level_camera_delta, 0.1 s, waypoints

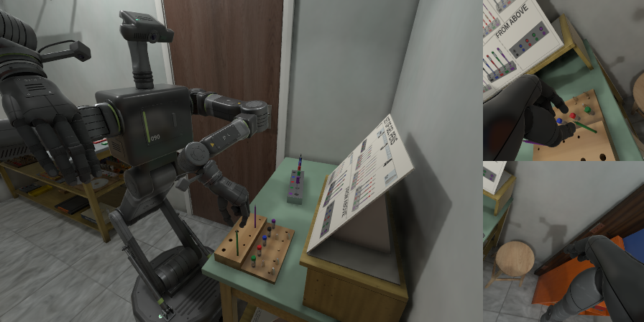R -278 153 339, 0 100 0, 80 0 -61, 96, tips 15 -12 123, 21 106 124, 4 106 125, -13 107 122, -28 104 102. L -24 428 507, 8 100 -2, -96 8 28, 7, tips 15 -31 125, 16 -63 125, 6 -43 74, -10 -40 66, -21 -39 59. Base. Camera 589, -1 42 91, 100 2 0

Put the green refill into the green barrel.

R500500500500500500500 L500536500500500500501t500500500i500500500m500500500r500500499l500500500 B501500500
